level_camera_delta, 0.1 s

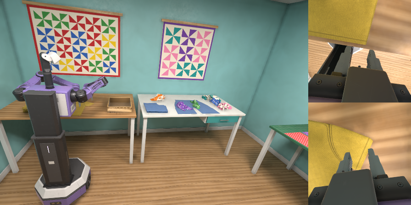R -769 801 1805, -6 94 33, 98 0 19, 38. L -792 763 1514, 0 100 -2, 98 0 19, 38. Base. Camera 881, 4 39 92, 100 -9 0

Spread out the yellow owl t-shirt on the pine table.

R498525504501500500497 L506550491502500500497 B500500500
